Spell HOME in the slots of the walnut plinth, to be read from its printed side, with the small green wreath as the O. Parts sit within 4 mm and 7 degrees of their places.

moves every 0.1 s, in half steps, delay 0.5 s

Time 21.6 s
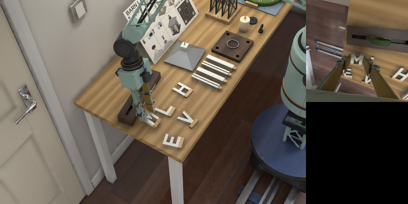C553 R465872520502597475547521586050e530693553

R515498536521504522500
R509502536519504521500
R509498536519504521500
R500494541525504529500
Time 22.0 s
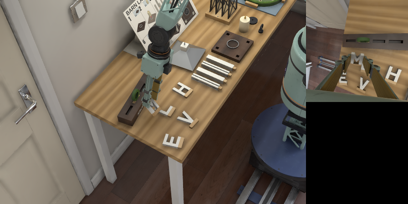C553 R469863530473595488548525584050e547676551

R493494546536504535500
R482496547542504537500
R473504542543504536500
R469508531539502532500
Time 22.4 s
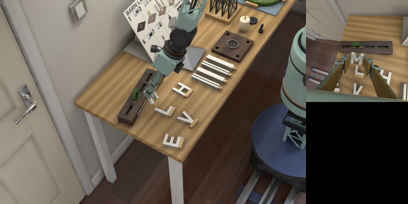C553 R471860537456590500546522586050e550674547

R469510519532502527500
R474510510525502520500
R482508503515502513500
R488506498508502506500
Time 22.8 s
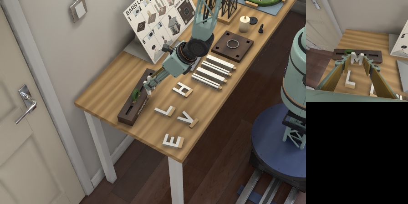C553 R469858547436575520542512590050e545681537

hold
R498504496
hold
hold
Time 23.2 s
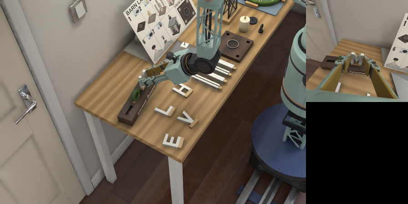C553 R465859552426558533542501591050e537693528

hold
hold
R497502500
hold
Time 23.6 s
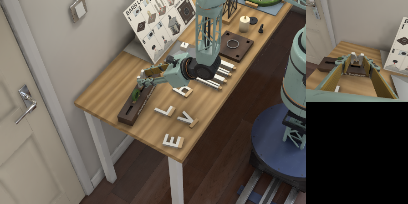C553 R464860552425556535542499591050e536695526

hold
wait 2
R503508500500500503500
R503516500
R500520500
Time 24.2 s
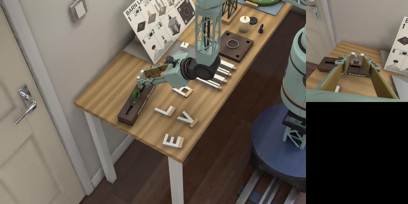C553 R463860552425556535542500591050e536695526

R500516500
R500514500
R500510500
R500506500
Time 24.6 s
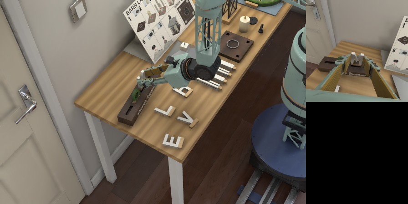C553 R464862552425556535542500591050e534697526

hold
hold
R500508500
R500516500
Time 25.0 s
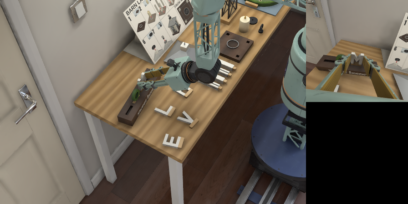C553 R464865552424555535542500591050e532700524

R500516500
R500508500500498500510
R500502500498498499506
hold
hold
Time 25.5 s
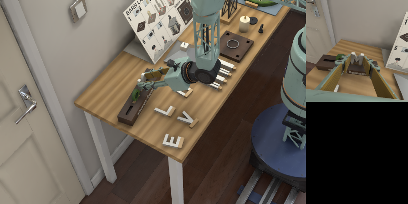C553 R464866552425555535542500591050e531702524

R501498498
R512490495
R520484491498502499500
R520484491489504491500
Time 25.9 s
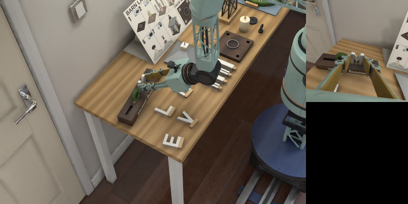C553 R464868552424555534541500591057e530703524

R517492496480504481509
R522496502469506472500
R529498503462506464500
R535500508459506458500
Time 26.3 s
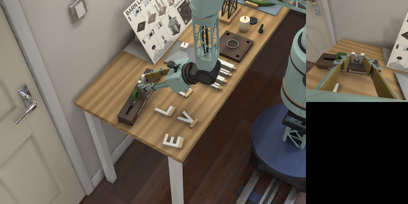C553 R466866551424556534542501591057e532700523

R541500510459506456500
R545504514459506453500
R547504515459506453500
R543506517462504455500
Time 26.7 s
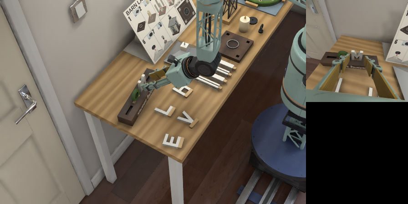C553 R470865551434570527546509588066e541686535

R540508518468502458500
R538508516469502456500
R540510518470502452500
R539514519468500448500
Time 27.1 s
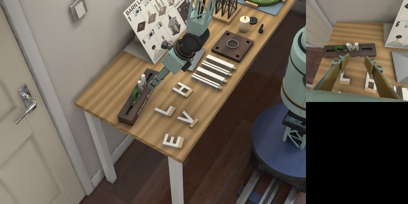C553 R479866553459591508555517582066e547675555

R536518519468498448500
R533516517470496449500
R527514512474494450500
R516514508477492455500
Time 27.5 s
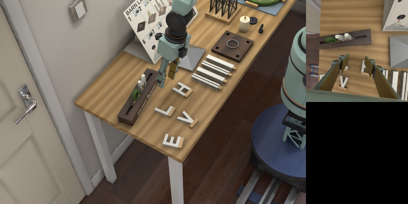C553 R488868556488599488563517576066e544677571

R511514506482492462500
R507510504486492470500
R504508501491494480500
R503506500495496488500
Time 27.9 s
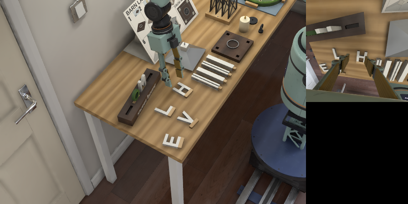C553 R495870560523592469566509575066e530691583

hold
hold
R502500501498500499500
hold
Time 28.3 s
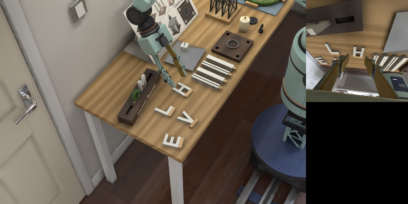C553 R497873561547579461563501578066e519706587

hold
R500526500
R499550502
R500554500
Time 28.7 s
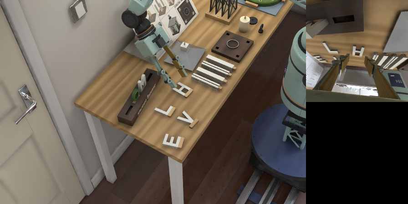C553 R497873561550577460562500578066e517708588

R500536500
R500522500
R500512500500502503478
R500504500
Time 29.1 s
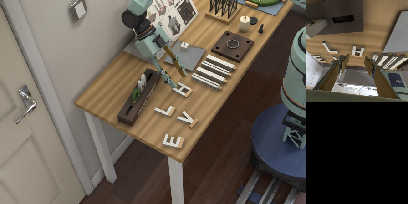C553 R497877561550577460562500578066e515712588

R499502502502500501500
R500500500
hold
hold
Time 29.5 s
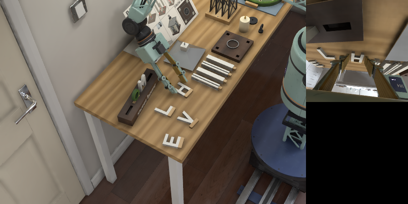C553 R497884561551576460562500578066e512717589

R500498500
R498492499501504508504
R495484496503508518500
R489472488509510530500
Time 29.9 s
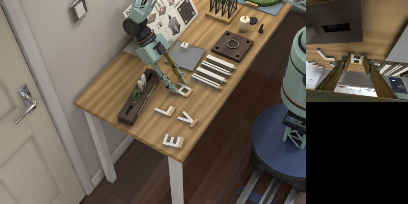C553 R497884561550577460562500578050e512716589

R480466481512508541500
R468456466517506548500
R456452453522502552500
R446452443525498552500
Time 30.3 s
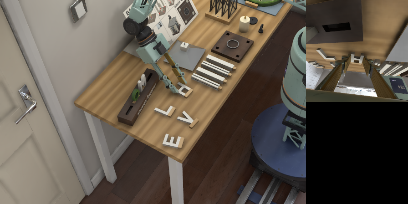C553 R497883560547578459564502577050e515712589

R437454435526496553500
R431456430528494554500
R428458427529492553500
R431464433527492546500
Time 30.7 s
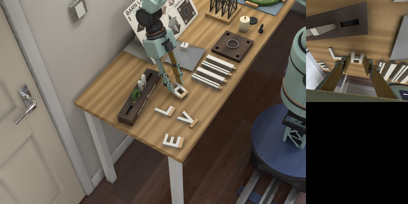C553 R492876555519592465565515574050e531690579

R436472439525494539500
R435474444526496537500
R428474440534496541500
R429484444540496543500
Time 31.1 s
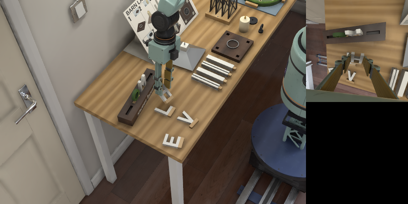C553 R476865540479597486553523581050e544677559

R433492455541500542500
R446498468539502538500
R460506482534504528500
R475508492526504522500
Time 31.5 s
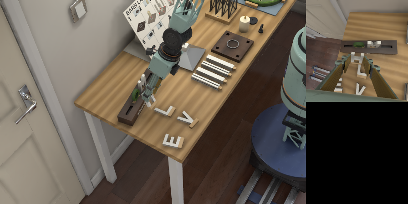C553 R463860528454589503544519588050e548678540

R484508497518502515500
R493508496512500510500
R497506497
hold
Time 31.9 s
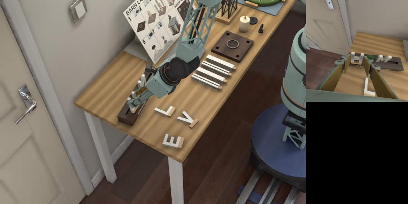C553 R452859522436574523541507591050e545688520

hold
R498510499
R498518499
R498520499
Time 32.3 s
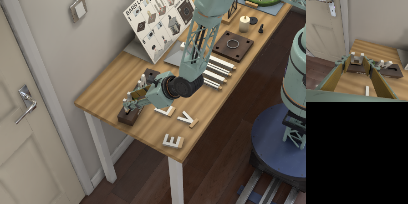C553 R449860521430564532541500591050e543695513

R500516500
R500514500
R500512500
R500506500
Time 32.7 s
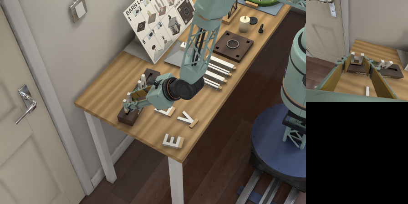C553 R449862521430564532542500591050e541696513

hold
hold
hold
hold
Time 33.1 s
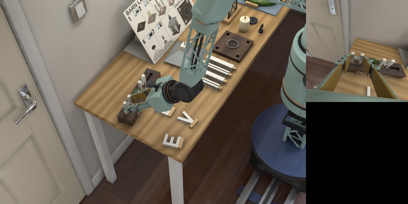C553 R449865521430564532542500591050e540699512

hold
R501500498
hold
hold
